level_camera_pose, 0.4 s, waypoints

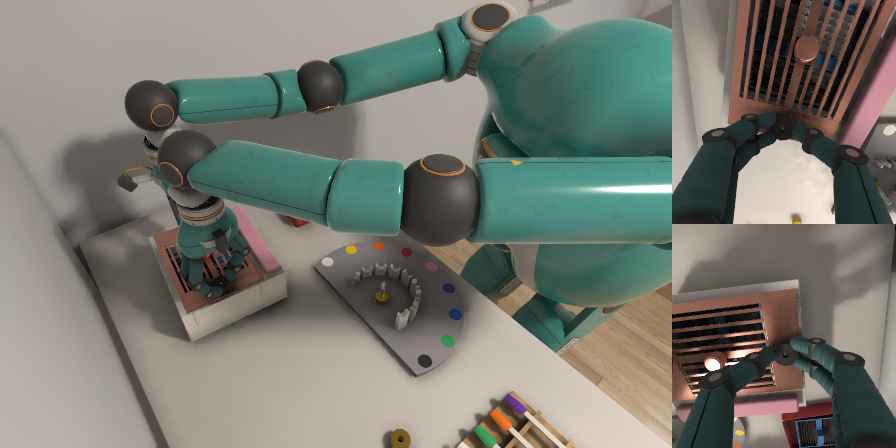R -260 532 551, 0 100 1, -48 -1 88, 16, tips 0 -17 145, 12 15 146, -12 17 146. L -174 531 419, 0 100 0, 72 0 69, 16, tips 0 17 145, 12 -16 147, -12 -15 146. Base. Camera 629, 1 69 72, 100 -2 0
R435633388500600501452499588016t500500500i500500500m500500500 L456633355500600500572500569016t500500500i500500500m500500500 B500500500

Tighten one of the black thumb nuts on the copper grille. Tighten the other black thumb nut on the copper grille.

R435633388500600500521499598001t500522490i500485494m500482493 L457633355500600500600500505001t500478489i500518493m500518492
